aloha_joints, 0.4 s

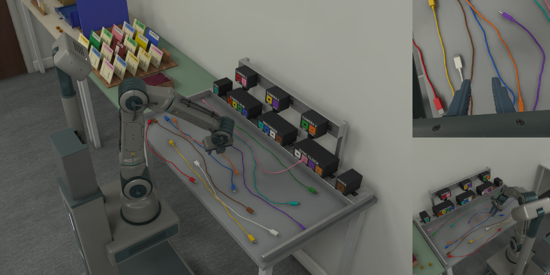R joints 19 0 -5 127 33 64 -118, 398 -25 111, 12 49 -87, 97 -23 0, 30. Torso joints 330. Base. Camera -366 -1210 1279, 41 67 -62, 84 -54 -2
[0.324, -0.006, -0.081, 2.212, 0.583, 1.110, -2.051, 0.27, 0.330, 0.000, 0.000, 0.000]

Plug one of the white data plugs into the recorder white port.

[0.278, -0.016, -0.040, 2.353, 0.598, 1.038, -2.196, 0.27, 0.330, 0.000, 0.000, 0.000]
